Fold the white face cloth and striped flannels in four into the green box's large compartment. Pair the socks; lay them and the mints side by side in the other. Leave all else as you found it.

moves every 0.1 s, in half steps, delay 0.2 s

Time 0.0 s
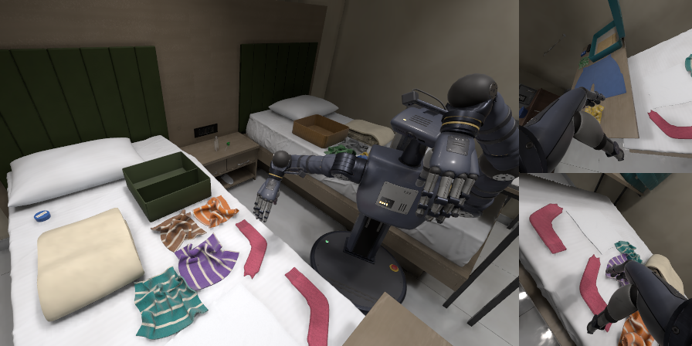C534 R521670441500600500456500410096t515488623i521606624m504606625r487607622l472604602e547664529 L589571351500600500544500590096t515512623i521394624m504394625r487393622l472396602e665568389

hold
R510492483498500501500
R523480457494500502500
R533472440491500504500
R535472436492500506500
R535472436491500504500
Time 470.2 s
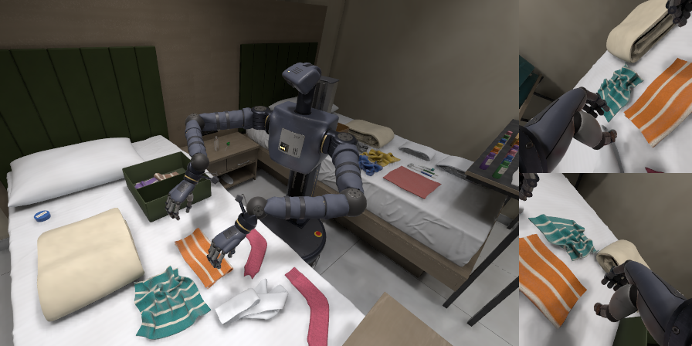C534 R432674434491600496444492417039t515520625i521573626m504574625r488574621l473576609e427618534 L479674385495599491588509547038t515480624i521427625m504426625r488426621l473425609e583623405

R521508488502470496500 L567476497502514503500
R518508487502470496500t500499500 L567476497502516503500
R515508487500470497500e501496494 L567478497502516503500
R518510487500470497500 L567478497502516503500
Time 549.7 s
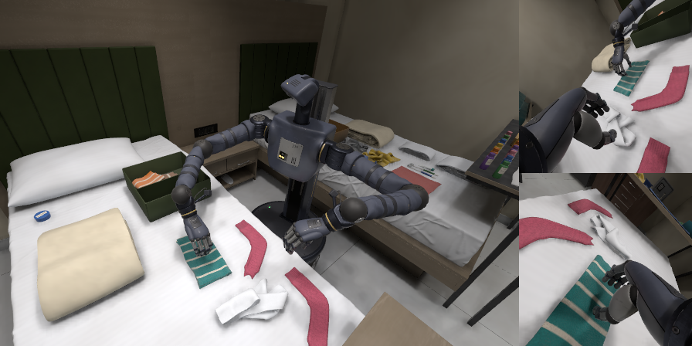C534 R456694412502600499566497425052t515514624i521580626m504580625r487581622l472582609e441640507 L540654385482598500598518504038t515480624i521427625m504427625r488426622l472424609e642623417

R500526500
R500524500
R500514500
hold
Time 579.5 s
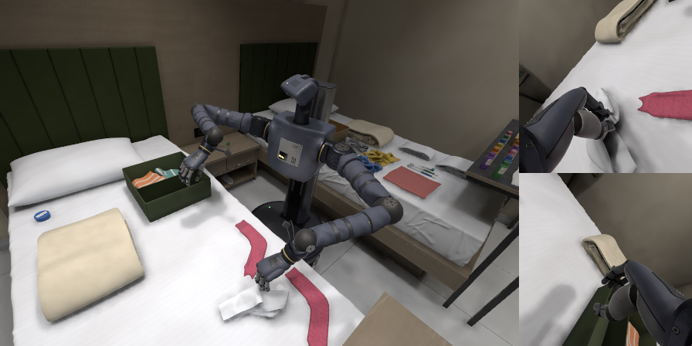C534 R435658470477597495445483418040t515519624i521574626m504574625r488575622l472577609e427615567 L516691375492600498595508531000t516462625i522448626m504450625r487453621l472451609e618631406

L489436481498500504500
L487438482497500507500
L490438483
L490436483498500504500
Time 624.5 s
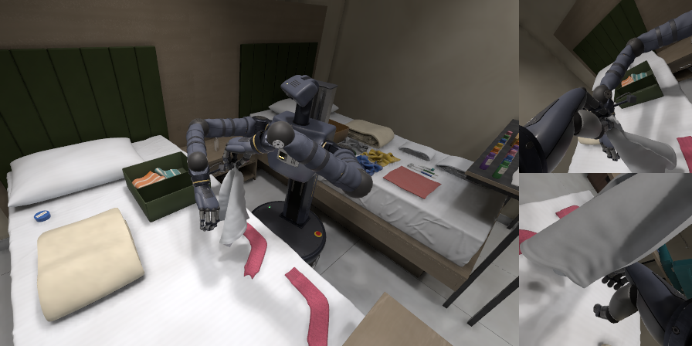C534 R462660411482597484565499424044t515517624i521576626m504576626r488577622l472579609e436615513 L485604424476596514583528452000t517461625i522447626m504451625r487453621l472451609e583605407

R502500506519500479500t501515497i500492499m500495499
R502498506519500479500t499494501i500502501m500500501
R501498509518500477500i500502501m500500501
R499500508518500477500
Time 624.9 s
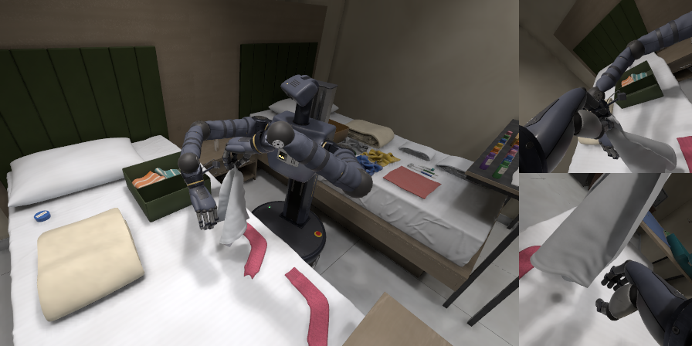C534 R462660413496600496564500424030t516527623i521571625m504573625r488574622l472576609e438617510 L485604424476596514583528452000t517461625i522447626m504451625r487453621l472451609e583604407

R501500509518500480500
R510500510512500486500
R515500514505500494500
R519500516503500498500
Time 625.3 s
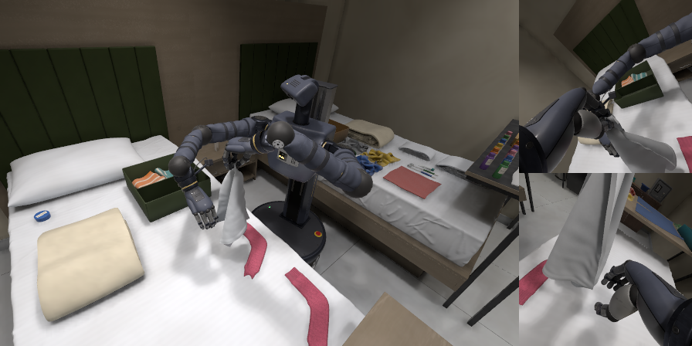C534 R463660416513599511564499424037t515521624i521573626m504573626r488574622l472576609e441620505 L485604423476596514583528452000t517461625i522447626m504451625r487453621l472451609e583605407

R518500515503500498500
R518500515504500495500
R518500515504500495500
R516500516502500496500e493494510
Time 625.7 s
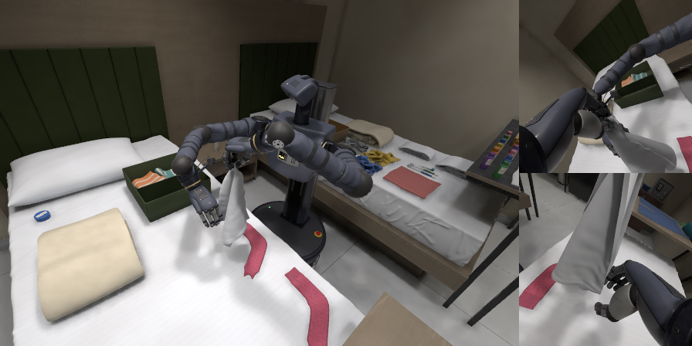C534 R467660419516598513565500424037t515521624i521573626m504573626r488574622l472576609e440620507 L485604424476596514583528452000t517461625i522447626m504451625r487453621l472451609e583605407

R518500515502500496500
R518498515503500498500
R518500515503500498500
R510500510
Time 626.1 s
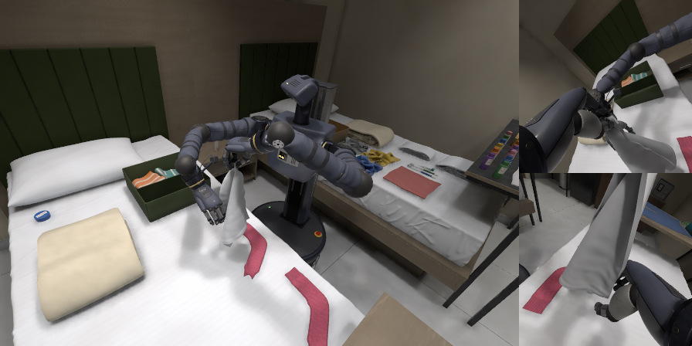C534 R471660422519597515565499424037t515521624i521573626m504573626r488574622l472576609e438620509 L485604424476596514583528452000t517461625i522447626m504451625r487453621l472451609e583604407

hold
hold
hold
hold
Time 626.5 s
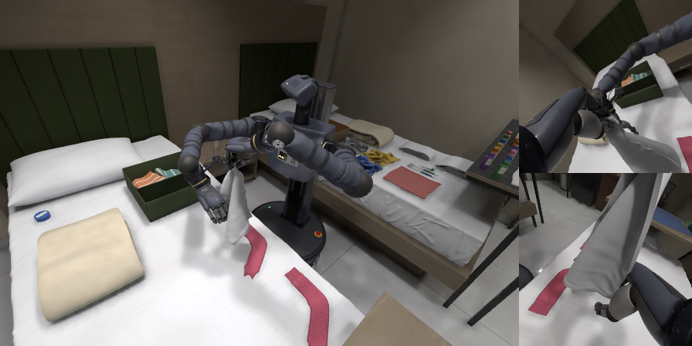C534 R473660424520597516564500424037t515521624i521573626m504573626r488574622l472576609e437620511 L485604424476596514583528452000t517461625i522447626m504451625r487453621l472451609e583604407

hold
hold
hold
hold
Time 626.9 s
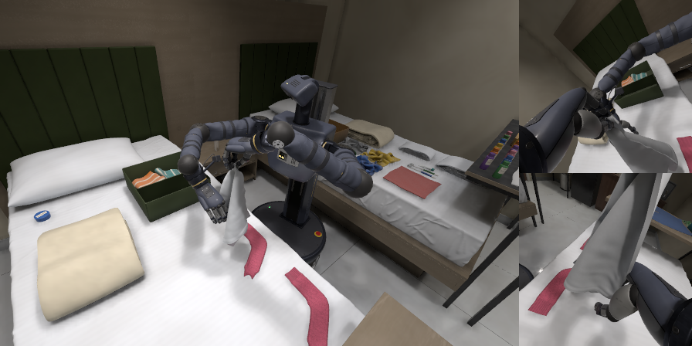C534 R473660424520597516565500424037t515521624i521573626m504573626r488574622l472576609e437620511 L485604423476596514583528452000t517461625i522447626m504451625r487453621l472451609e583604407

hold
hold
hold
hold
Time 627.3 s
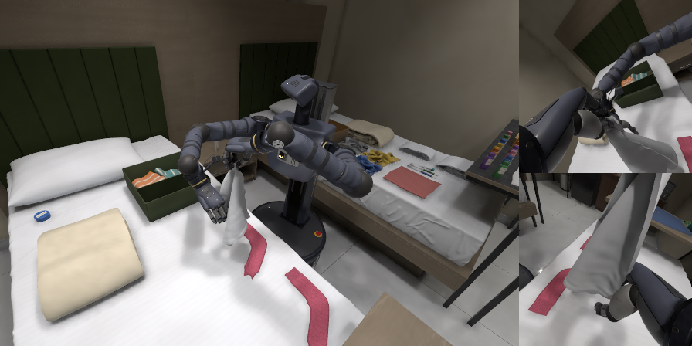C534 R473660424520597516564500424037t515521624i521573626m504573626r488574622l472576609e437620511 L485604423476596514583528452000t517461625i522447626m504451625r487453621l472451609e583604407

hold
hold
hold
hold
